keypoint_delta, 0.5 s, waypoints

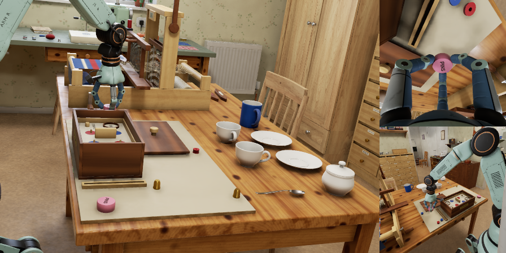R -224 436 1440, 2 99 11, -39 -10 91, 37, tips 0 -27 146, 23 13 146, -23 13 146. Base. Camera 524, 4 31 95, 99 -12 0

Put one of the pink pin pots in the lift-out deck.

R522444408495499509503504479t500512496i485492494m514493494 B500500500
